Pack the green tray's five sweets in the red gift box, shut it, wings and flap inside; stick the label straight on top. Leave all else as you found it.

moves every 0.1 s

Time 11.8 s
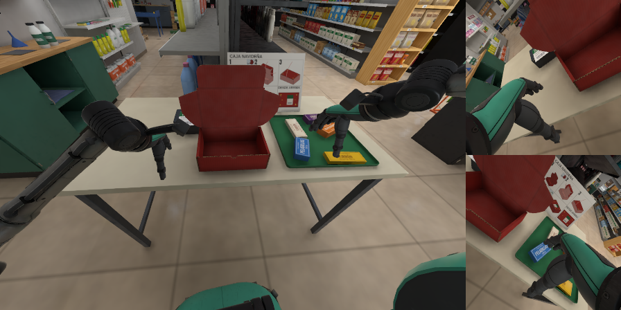C545 R570573339500600500483501599096t515488623i521606624m504606625r487607622l472604602e616494247 L452586329500600501518501402096t515512623i521394624m504394625r488393622l472396602e398575253

hold
B501496502
B504485508
B508470516
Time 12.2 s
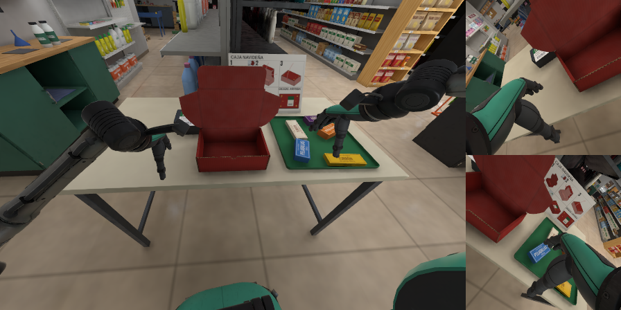C545 R571572339501600500483500599096t515488623i521606624m504606625r487607622l472604602e616494246 L452586329501600501518501402096t515512623i521394624m504394625r487393622l472396602e398575254

B512457523
B515449527
B516445529
B516446529
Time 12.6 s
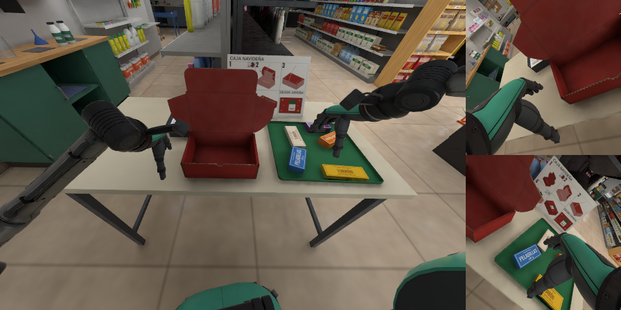C545 R570573339500600499483501599096t515488623i521606624m504606625r487607622l472604602e612494244 L451586329500600501518501402096t515512623i521394624m504394625r488393622l472396602e395575253

B514452527
B511462521
B507475514
hold
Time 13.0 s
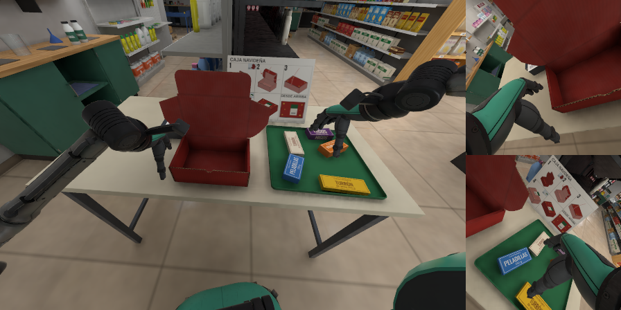C545 R570574339500600499483501599096t515488623i521606624m504606625r487607622l472604602e614494245 L451586329500600501518501402096t515512623i521394624m504394625r488393622l472396602e396575253

hold
hold
hold
hold
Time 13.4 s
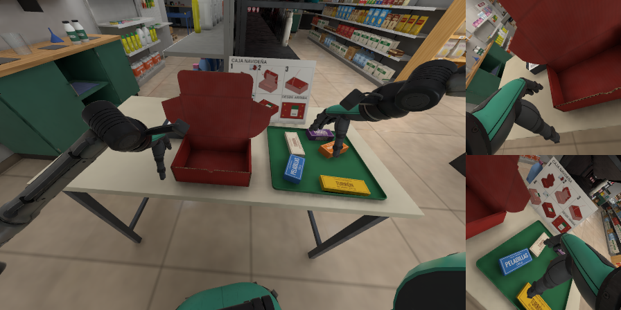C545 R570573339500600500483500599096t515488623i521606624m504606625r487607622l472604602e616494247 L452586329500600501518501402096t515512623i521394624m504394625r488393622l472396602e398575253

hold
hold
hold
hold
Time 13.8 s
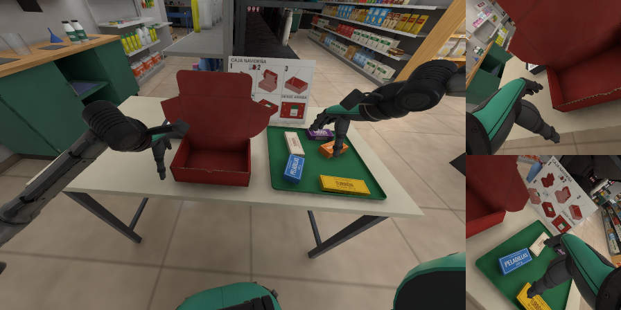C545 R570573339500600500483501599096t515488623i521606624m504606625r487607622l472604602e616494247 L452586329500600501518501402096t515512623i521394624m504394625r488393622l472396602e398575253

R503501499500501500500
R511503499500503500500e502502495
R519504497501505499500e505506491
R526506495501506498500e507508486
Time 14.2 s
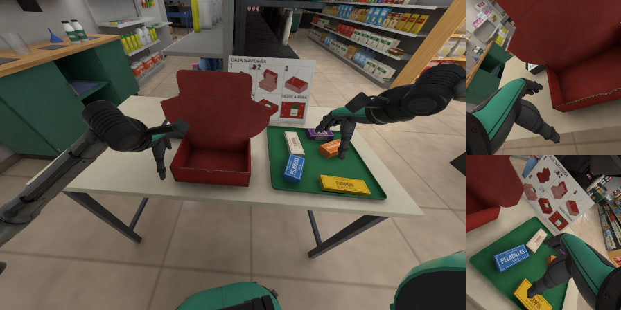C545 R576574338501600500488500599096t515488623i521606624m504606625r487607622l472604602e617495244 L452586329500600501518501402096t515512623i521394624m504394625r488393622l472396602e398575253

R531509492501508499500e508510484
R533514490500510499500e510514482
R533516488500510499500e510517481
R530520487500509499500e510519481
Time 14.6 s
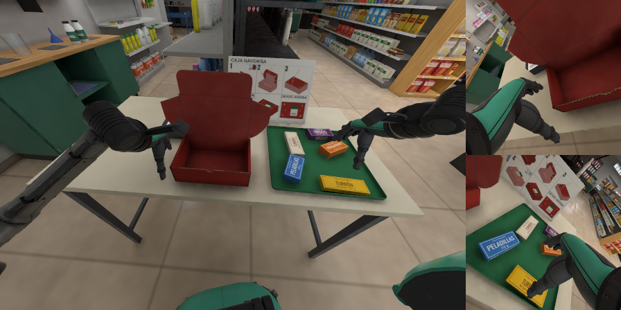C545 R590581333502600500502500600096t515488623i521606624m504606625r487607622l472604602e620501237 L452586329500600501518501402096t515512623i521394624m504394625r488393622l472396602e398575253

R526521487500509500500e509520483
R520521487500508501500e508520485
R514521488500507501500e507520488
R509518490500505500500e506518491
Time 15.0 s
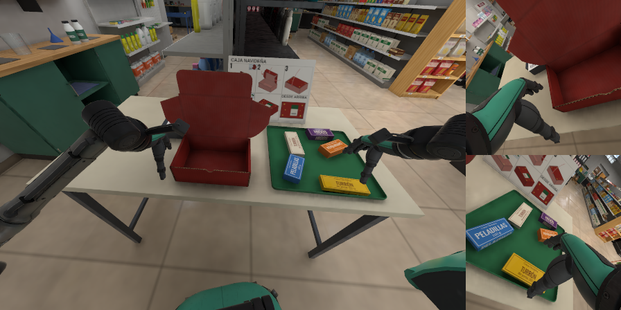C545 R597590328501600501513499599096t515488623i521606624m504606625r487607622l472604602e624509230 L452586329500600501518501402096t515512623i521394624m504394625r488393622l472396602e398575253

R505515492499503500500e504513495
R502510494499502501500e503510496
R501506497e502507497
R501502499500501500500
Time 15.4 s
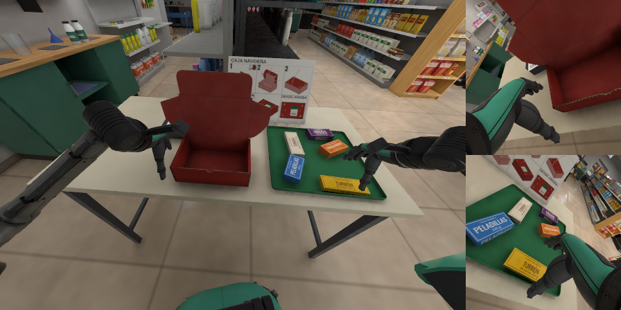C545 R598594326500600500515500599096t515488623i521606624m504606625r487607622l472604602e625514228 L452586329500600501518501402096t515512623i521394624m504394625r488393622l472396602e398575253

hold
R500499500
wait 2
R500501500
R500504500t500506501i500494501m500494500r500494500l500496502
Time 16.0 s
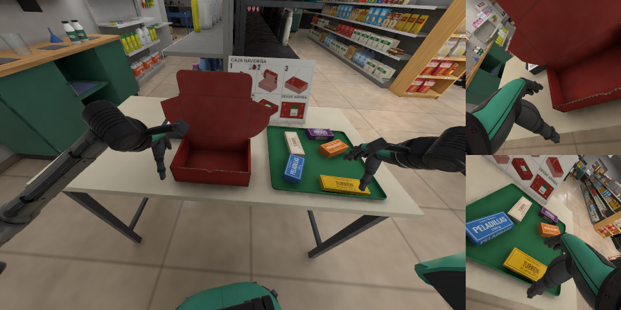C545 R598594326500600500515500599096t515488623i521606624m504606625r487607622l472604602e625514228 L452586329500600501518501402096t515512623i521394624m504394625r488393622l472396602e398575253

R500508500t500511501i500489501m500488500r500488500l500491504
R500506500501499500500t500511501i500488501m500488500r500488500
Rt500511500i500489500m500488500r500489500
R500500499500500500500t500509501i500496500m500498500r500495500l501496502
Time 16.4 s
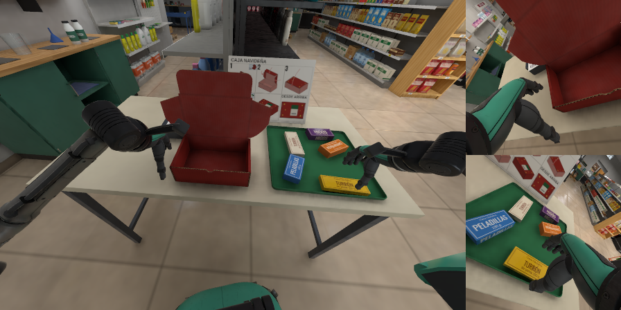C545 R598596326500600500515500599077t515500624i521592626m504593625r488593622l472596606e625515229 L452586329500600501518501402096t515512623i521394624m504394625r488393622l472396602e398575253

Rt500502500i500499500m500499500r500499500l501495502
R500502500t500504500i500499500m500499500r500498500
R502514501t500515499i500492500m500494499l500498501
R503526502t500500499i500499500m500498500r500498500
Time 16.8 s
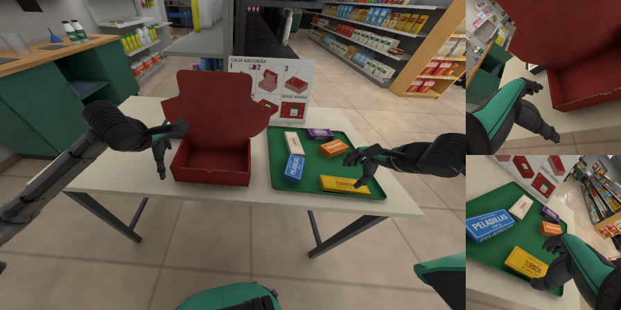C545 R599599326500600500515500599066t515508625i521588626m504590625r488590622l473591608e626515230 L452586329500600501518501402096t515512623i521394624m504394625r488393622l472396602e398575253

R503529502t500497500i500501500m500499500
R501524502i500503500l500499501
R501514508
R502505514t500503500i500498500m500497500r500497500l500495501
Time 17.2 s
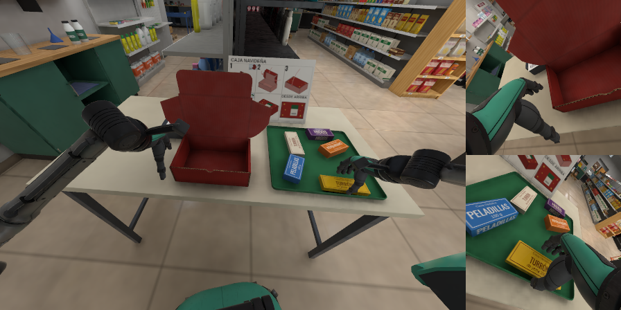C545 R599609327500600500515500599068t515505624i521589626m504589625r488590622l472591608e627520235 L452586329500600501518501402096t515512623i521394624m504394625r488393622l472396602e398575253

R502504511t500510500i500493500m500492500r500492500l500490500
R501507504t500511500i500489500m500489500r500489500l500492500
R500506500t500504500i500499500m500499500r500495500l500499499
Rt501510500i500499500m500502500
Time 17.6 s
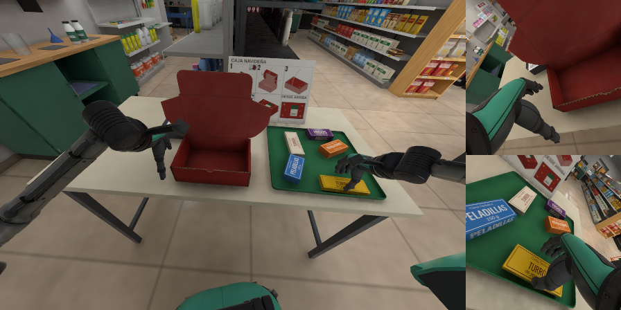C545 R600610331500600500515500599057t514508624i521580626m504580625r488580622l473581610e628522238 L452586329500600501518501402096t515512623i521394624m504394625r488393622l472396602e398575254

Rt502516499i500498500m500502500r500502500 L501500501
Rt502517499
Rt502517499
hold
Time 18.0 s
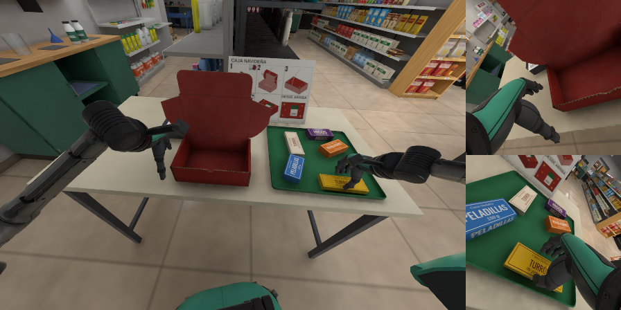C545 R600610330500600499515501599052t514514624i521579626m504583625r488582622l473584609e628522238 L452586329500600501518501402096t515512623i521394624m504394625r488393622l472396602e398575254

hold
hold
hold
Rt501505500
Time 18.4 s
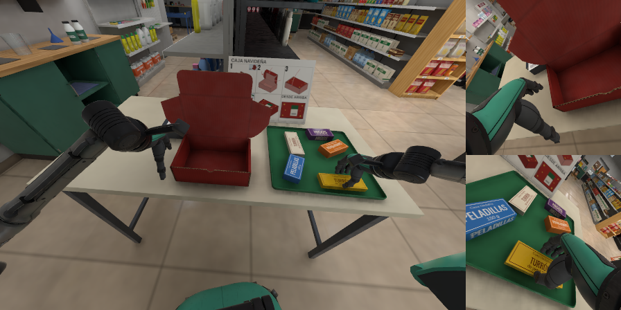C545 R600610331500600499515501599046t514520624i521579626m504583625r488582622l473584609e628522238 L452586329500600501518501402096t515512623i521394624m504394625r488393622l472396602e398575254

Rt501503500i500501500
Rt501495501i500499500m500495500r500496500l499497500
Rt501496501m500499500r500499500l500500499
R501493500t501496501m500497500r500497500l500497500 L495493505505501500500
R501477499501499500500t501496501m500498500r500498500 L486483511513503501500
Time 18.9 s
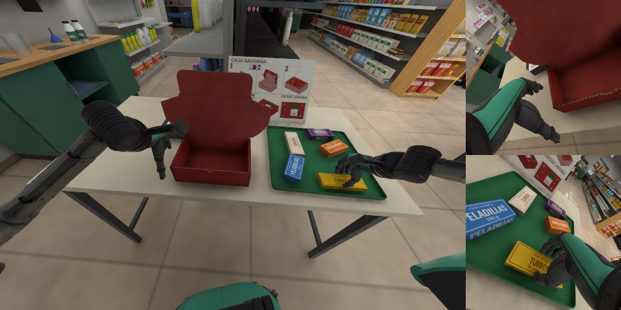C545 R600609330500600499515501599046t515518624i521578626m504580625r488580622l472582609e627521237 L451585330500600503517503402096t515512623i521394624m504394625r488393622l472396602e397575253

R494467499501497500500m500497500 L480477514517504501500
R484468499501494500500t500499500l500499500 L478477514518505500500
R470477500500489500500t500501500 L478478515519504500500
R459486502500485500500 L479478515519504501500
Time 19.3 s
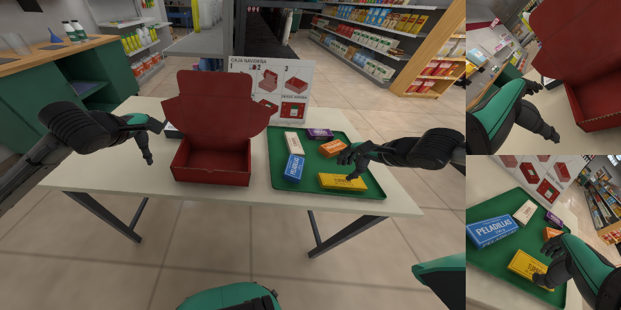C545 R593597331500600500506500600047t515516625i521578626m504577625r488578622l473580609e627518234 L442575337500596530511529405096t515512623i521394624m504394625r488393622l472396602e390572244

R452492502500482500500 L480478516518504501500
R450493502500481500500 L479478516518504500500
R450492501500481500500 L478478515519504500500
R450492501500481500500 L478478515519505501500
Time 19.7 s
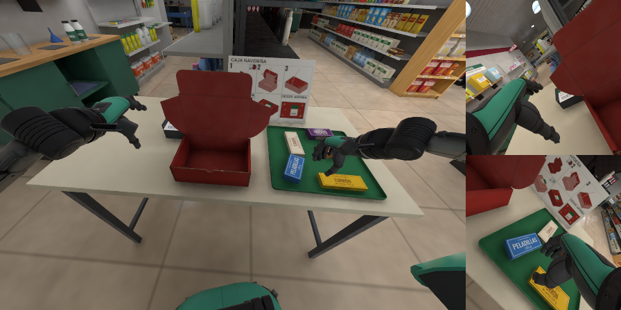C545 R572593331500600500478500598046t515516625i521578626m504577625r488578622l473580609e627523241 L433565345501584554504554416096t515512623i521394624m504394625r488393622l472396602e385569235

R450492502500481500500 L479478515519505501500
R450493502500481500500 L479478516519504500500
R451493503500481500500 L479479516518504500500
R451493504500481500500 L479479516518504501500
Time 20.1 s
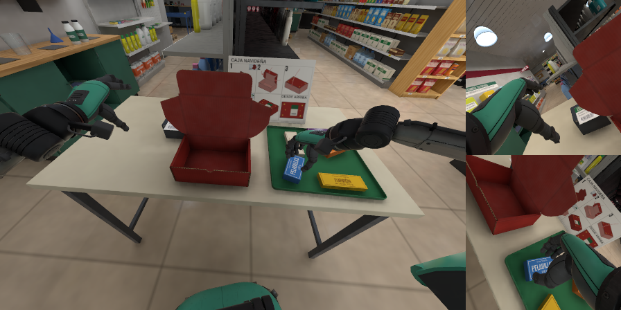C545 R551590332501600500452500588046t515516625i521578626m504577625r488578622l473580609e626534254 L424555352504567574498575433096t515512623i521394624m504394625r487393622l472396602e383569229

R452494505500482500500e485530538 L485485512513503500500
R453495505500483501500e481525538 L494494505506501500500
R455497506500483501500
R456499507500483500500
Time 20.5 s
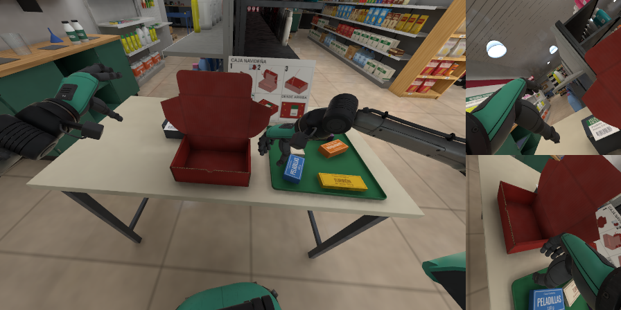C545 R530588335500600500430500572046t515516625i521578626m504577625r488578622l473580609e618546271 L420550355505557582496582443096t515512623i521394624m504394625r488393622l472396602e384570229

R456498509500483500500
R456499510500483500500
R457500510501484501500
R457500510501484501500
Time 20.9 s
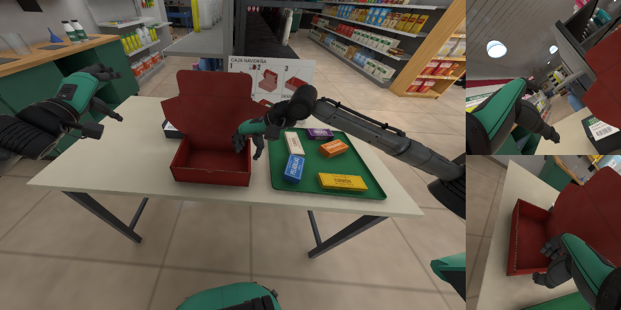C545 R511588339500600500415501552046t515516625i521578626m504577625r488578622l473580609e604554286 L420550355505557582496582443096t515512623i521394624m504394625r488393622l472396602e384570229

R456499510501483501500
R456499509500483500500
R456499509500484500500
R456499510501484500500e458499522
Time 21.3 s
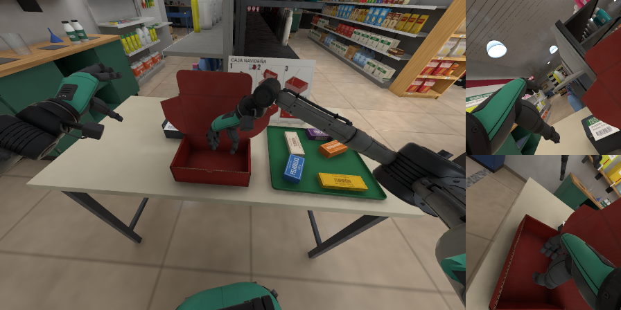C545 R492588343501600500404501529046t515516625i521578626m504577625r488578622l473580609e587558297 L420550355505557582496582443096t515512623i521394624m504394625r488393622l472396602e384570229

R456500510501483501500e456497519
R457499510500483501500
R470499506500489501500
R487500502501496500500
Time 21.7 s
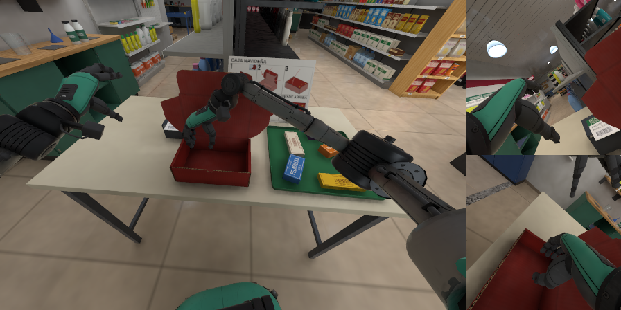C545 R476588347500600499400500507046t515516625i521578626m504577625r488578622l473580609e569556304 L420550355505557582496582443096t515512623i521394624m504394625r488393622l472396602e384570229

hold
hold
R501499500500500501500
hold
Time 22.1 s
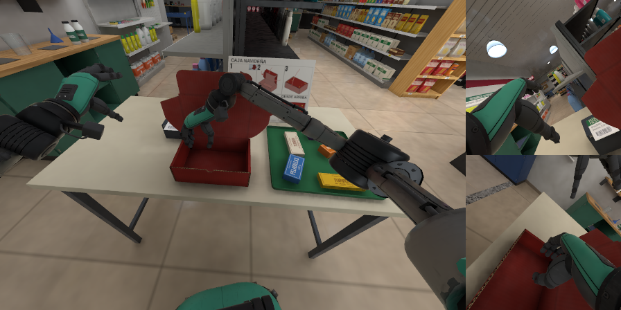C545 R475588347500600500400500506046t515516625i521578626m504577625r488578622l473580609e568556304 L420550355505557582496582443096t515512623i521394624m504394625r488393622l472396602e384570229

R506499499500502500500t500498500i500502500m500502500r500502500l500502500
R525499497500509500500
R543498495500516500500t500496500i500503500m500504500r500503500l500503500
R551497493500518500500r500503500l500503500
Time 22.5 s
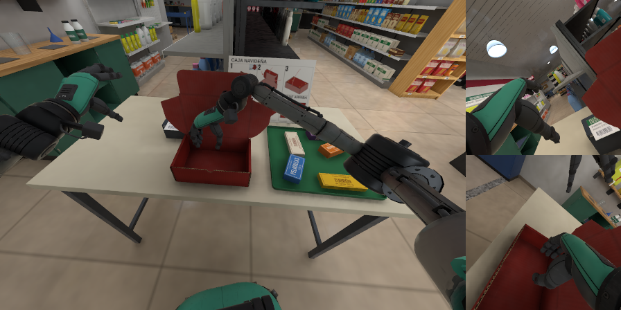C545 R485588346500600501402500519050t515515625i521580626m504580625r488580622l472582609e579557301 L420551355506557582496582443096t515512623i521394624m504394625r488393622l472396602e384570229

R551497492500518500500t500497500i500502500m500503500r500503500l500503500
R549497493500518500500t500496500i500503500m500503500r500504500l500503500e546492476
R548497493499518500500i500503500m500503500l500503500
R549497493499518500500t500496500i500504500m500504500r500504500l501501500
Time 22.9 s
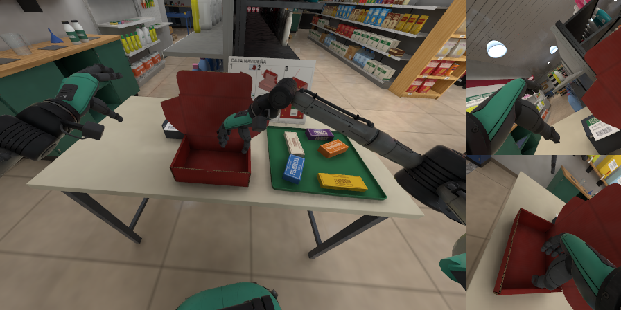C545 R506587343499600501410499544058t515510625i521583626m504583625r488584622l472586609e599555290 L420551355505557582496582443096t515512623i521394624m504394625r488393622l472396602e384570229

R550498493499518499500i500503500l500503500
R549498494499518499500t500496500i500504500m500504500r500504500l501501500
R548498494499517500500t500496500i500504500m500503500r500503500l500503499
R549498495500517500500l500502499
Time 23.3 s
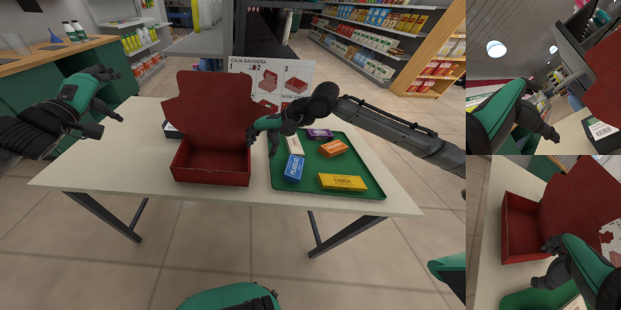C545 R527586340499600500425499567066t515506625i521587626m504588625r488588622l473588609e614549276 L420551355505557582496582443096t515512623i521394624m504394625r488393622l472396602e384570229

R550499495500518499500
R550499495500518499500l500499500
R550500495499518500500
R550502495499518500500
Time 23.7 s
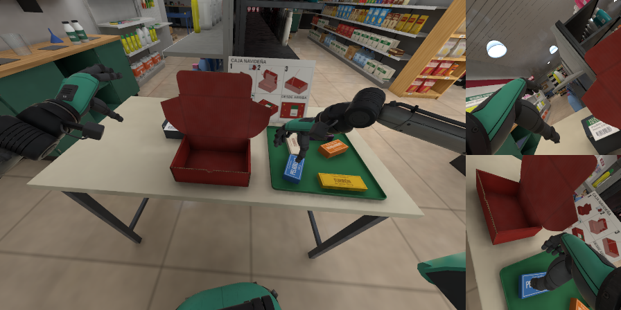C545 R549585338500600500446500584069t515505625i521589626m504588625r487589622l473589609e624538259 L420551355505557582496582443096t515512623i521394624m504394625r488393622l472396602e384570229

R549505494500518500500
R547508493500517500500
R545509492500517500500e503478469
R545511491500518500500
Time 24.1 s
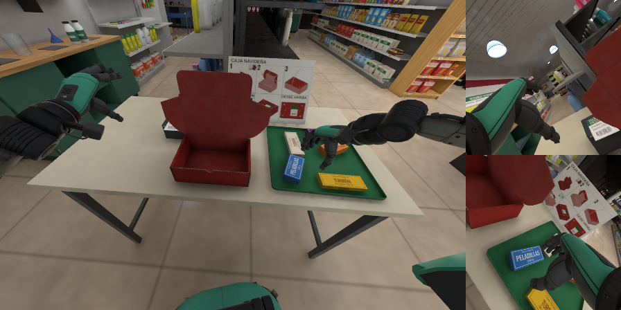C545 R569588335500600501470499595069t515505625i521589626m504588625r487589622l473588609e627526244 L420550355505557582496582443096t515512623i521394624m504394625r488393622l472396602e384570229

R545512490500518500500
R544514489499517500500
R544514488499517500500
R545514488500518500500
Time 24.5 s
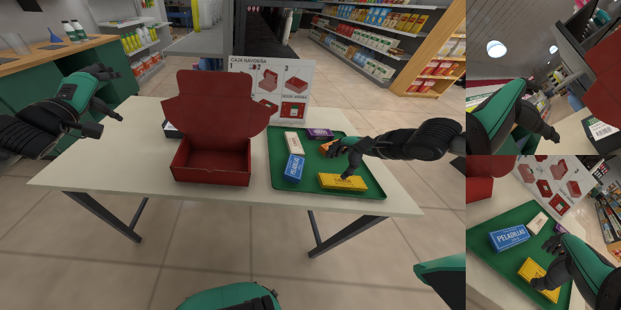C545 R589594330499600500496500600069t515505625i521589626m504588625r488589622l473588609e627518234 L420550355505557582496582443096t515512623i521394624m504394625r488393622l472396602e384570229

R540513490500516499500
R523507494
R507502498
R500500500500500500500
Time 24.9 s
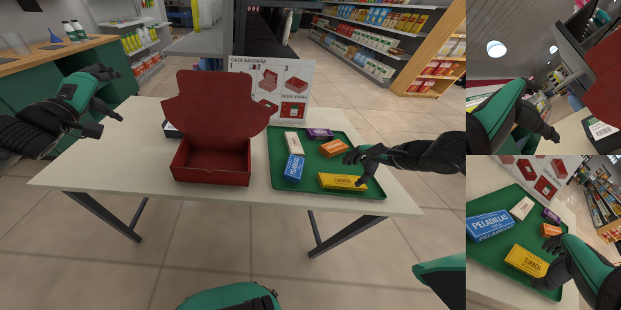C545 R599597327500600500510500600069t515505625i521589626m504588625r488589622l473588609e626515230 L420550355505557582496582443096t515512623i521394624m504394625r488393622l472396602e384570229

hold
hold
R500514505500499500500
R500528510500498500500
R499531508500498500500
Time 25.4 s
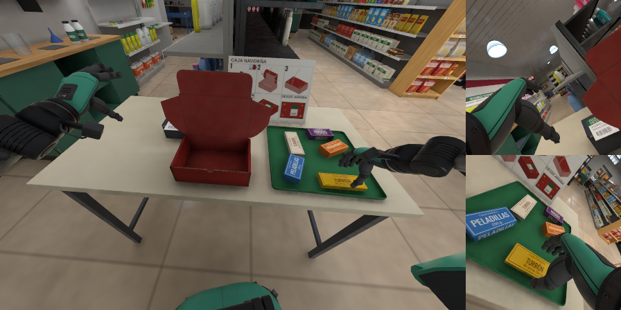C545 R599603330500600500508500600069t515505625i521589626m504588625r488589622l473588609e627518234 L420550355505557582496582443096t515512623i521394624m504394625r488393622l472396602e384570229

R500524503t500501500i500499500m500497500r500498500l500497501
R500517500t500507500i500493500m500492500r500492500l500494500
R500511499t500510500i500490500m500489500r500489500l500494500
R500506500t500510500i500490500m500495500r500495500l500496500
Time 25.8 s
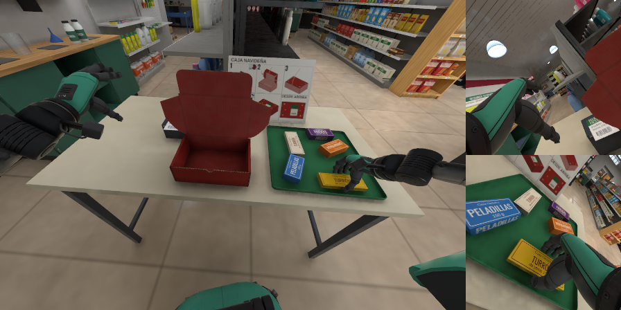C545 R599611330500600500508500600057t515510625i521583626m504581625r488582622l473583609e627521237 L420550355505557582496582443096t515512623i521394624m504394625r488393622l472396602e384570229

R500503500t500503500i500496500m500496500r500496500l500497500
Rm500499500r500495500l500495500
Rt500508499i500497499m500497499
Rt501515498i500493499m500496499r500498500
Rt501517498i500493499m500495499r500498499
